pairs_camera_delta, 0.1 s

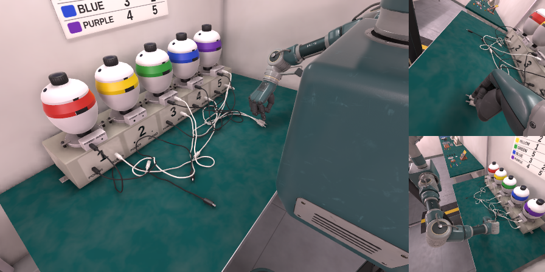R 232 -71 878, 14 85 50, -82 38 -43, 0, tips 21 44 80, 17 47 124, 6 44 74, -10 40 66, -22 39 59. Base. Camera 538, -3 -78 -62

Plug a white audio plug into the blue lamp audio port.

position x=+19 y=+26 z=-9 rotation rx=+0.0 ry=-0.1 rz=+0.1 thumb thumb_x=+0 thumb_y=+0 thumb_z=+0 index index_x=-1 index_y=+1 index_z=+1 middle middle_x=+0 middle_y=+0 middle_z=+1 ring ring_x=+0 ring_y=+0 ring_z=+1 little little_x=+0 little_y=+0 little_z=+0 | base forward=+0 left=+0 turn_left=+0.0
